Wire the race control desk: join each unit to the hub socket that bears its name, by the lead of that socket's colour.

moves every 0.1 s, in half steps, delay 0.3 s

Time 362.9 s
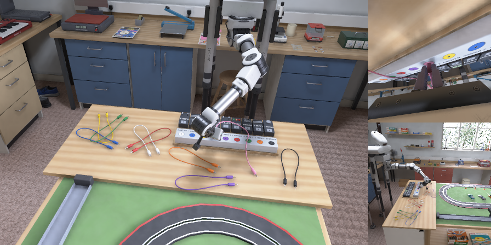C536 R541709509533570563411500546011e581631531

hold
hold
R499498497
R494480487
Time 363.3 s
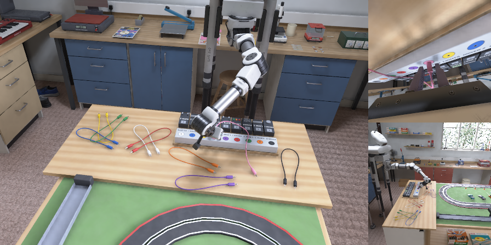C536 R541708509533570563411500546027e581631531

R491460473493500503500
R501444456467496515500
R523442441438488527500
R547456435423470532500
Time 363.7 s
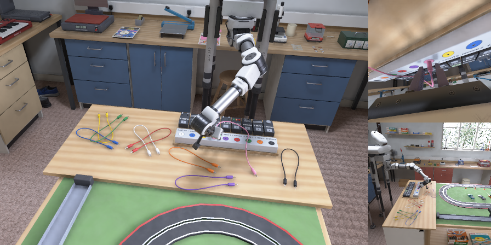C536 R540705507532571562411500546027e579629531

R565480434422452527500
R578504431425440519500
R585516428427434511500e612458562
R594530424430432503500e591494550
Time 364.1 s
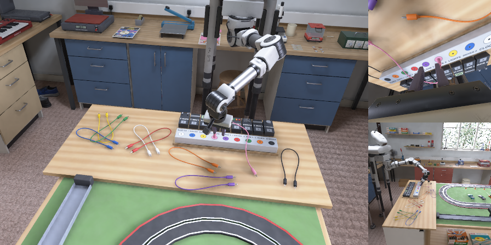C536 R548696494509596526404501528027e605610538

R598540422432432495500e560506533
R591554425439438488500e531526510
R577558433448448484500e510546492
R550556453467466489500
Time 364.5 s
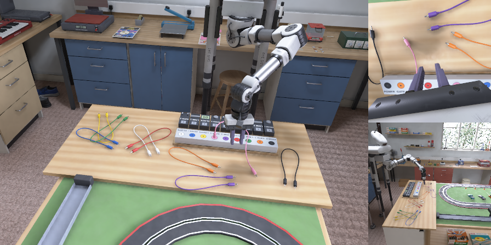C536 R566701479505598480402501481027e623606548

R529544473484484492500
R512524489
R504510498
hold
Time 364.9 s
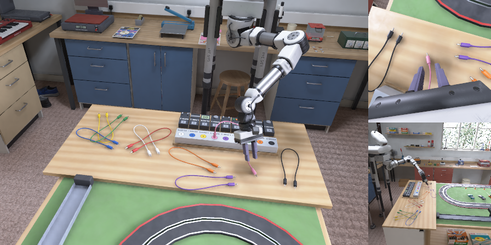C536 R578712469519589459410499457027e624613546

hold
hold
R506516487500498500500
R513532475
R512542477
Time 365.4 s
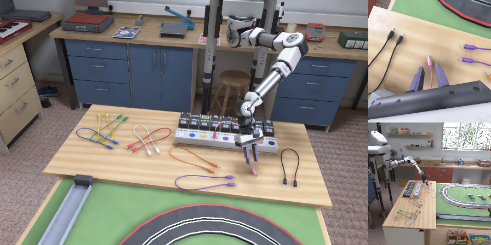C536 R578713469520589459410500457027e624614546

R507536485
R501528494
R501520498
R500514500
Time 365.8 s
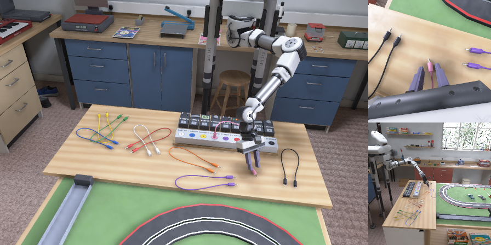C536 R580720465520589459410500456027e623620544

R500510500
R500506500
hold
hold
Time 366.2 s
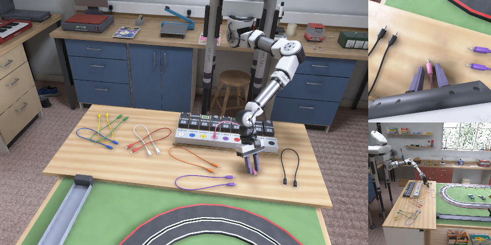C536 R580723465520589459410500456027e622622544

R500500500500500500472
hold
hold
hold
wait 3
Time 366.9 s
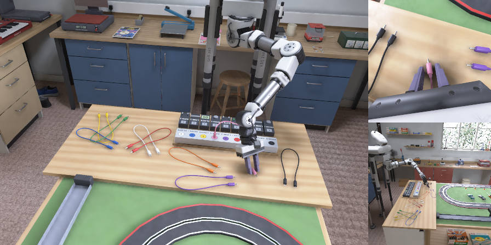C536 R580723465520589459410500456014e622623544

hold
R497476501
R491448504500502500500
R473412509505518503500
R453392518513538506500
R430384525522560507500
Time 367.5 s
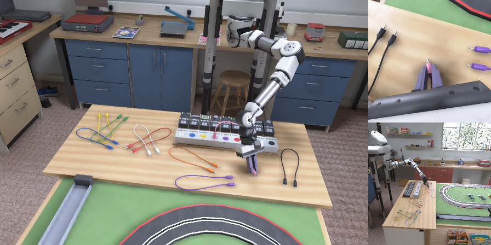C536 R580720465520589459410500456011e623620544

R419392532530574505500
R409402540535584501500
R406410545534588498500
R405422551535590493500
